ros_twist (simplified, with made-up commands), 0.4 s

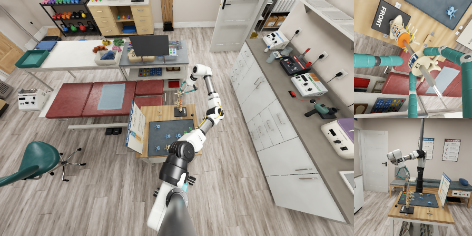R 207 -785 1147, 36 14 -92, 86 34 38, 44, tips 0 -25 168, 27 13 200, -27 15 200. Base. Head -69 61. Camera -7 -76 2031, 17 -44 -88, -94 -35 0

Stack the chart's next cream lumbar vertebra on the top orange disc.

twist: {linear: {x: 0.000, y: 0.001, z: -0.161}, angular: {x: 0.00, y: 0.00, z: 0.00}}
gripper: {position: 0.029}
thumb: {thumb_x: 0.000, thumb_y: 0.000, thumb_z: 0.000}
index: {index_x: 0.000, index_y: 0.000, index_z: 0.000}
middle: {middle_x: 0.000, middle_y: 0.000, middle_z: 0.000}
cmd_vel: {linear: {x: 0.000, y: 0.000}, angular: {z: 0.000}}
head: {pan: 0.00, tilt: 0.00}
